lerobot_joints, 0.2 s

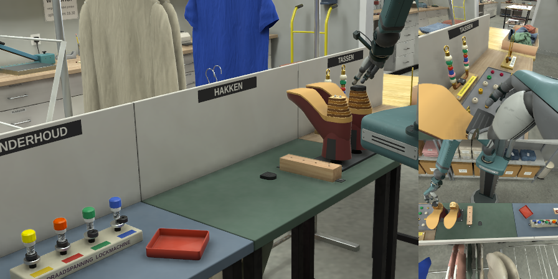R joints 22 36 101 -2 54, 682 -217 1068, 48 33 -81, 45 -89 -9, 30, tips 16 15 125, 15 77 126, 7 43 72. Torso joints 738. Base. Camera -925 1005 1440, 89 -36 -28, -39 -92 -4
{"j1.pos": 22.4, "j2.pos": 35.9, "j3.pos": 101.3, "j4.pos": -2.5, "j5.pos": 54.2, "grip.pos": 31, "thumb_x.pos": 15.6, "thumb_y.pos": 15.3, "thumb_z.pos": 124.6, "index_x.pos": 14.8, "index_y.pos": 76.9, "index_z.pos": 125.5, "middle_x.pos": 6.7, "middle_y.pos": 43.1, "middle_z.pos": 72.0, "t1.pos": 738.2, "forward.pos": 0.0, "left.pos": 0.0, "turn_left.pos": 0.0}

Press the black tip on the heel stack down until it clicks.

{"j1.pos": 22.3, "j2.pos": 35.8, "j3.pos": 101.2, "j4.pos": -1.9, "j5.pos": 51.7, "grip.pos": 12, "thumb_x.pos": 14.6, "thumb_y.pos": 28.0, "thumb_z.pos": 124.6, "index_x.pos": 14.8, "index_y.pos": 64.0, "index_z.pos": 125.5, "middle_x.pos": 6.7, "middle_y.pos": 43.3, "middle_z.pos": 73.5, "t1.pos": 738.3, "forward.pos": 0.0, "left.pos": 0.0, "turn_left.pos": 0.0}
